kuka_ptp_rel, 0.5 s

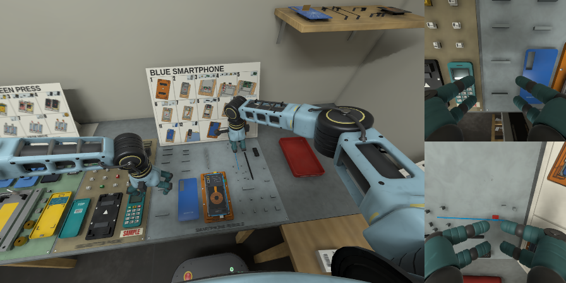R joints 81 23 -104 63 86 -75 41, 566 -178 26, 0 -11 -99, 100 1 0, 13, tips 18 -15 109, 19 15 109, -19 15 109, -19 -14 109. L joints 99 47 -119 122 -97 68 -16, 380 157 75, 0 0 -100, -1 -100 0, 60, tips 19 38 120, 19 -38 120, -19 -38 120, -19 38 120. Torso joints 689. Base. Head -8 50. Camera 131 -10 602, 64 -8 -77, -13 -99 0

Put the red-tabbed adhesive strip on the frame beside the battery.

R: PTP_REL {A1 -1.48, A2 -0.04, A3 -0.01, A4 -0.93, A5 -0.66, A6 1.68, A7 1.71}
R: GRIP(14.0)
L: GRIP(60.0)
